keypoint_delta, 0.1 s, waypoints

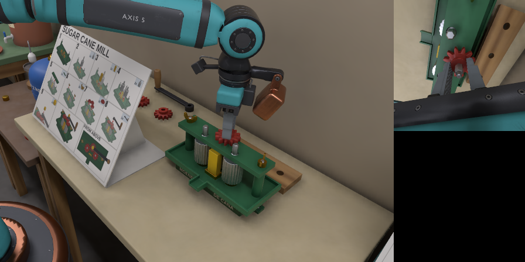R 90 437 638, 0 100 0, 28 0 96, 27. Base. Camera 591, 2 57 82, 100 -4 0

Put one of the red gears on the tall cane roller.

R500500500497500490502500511 B500500500
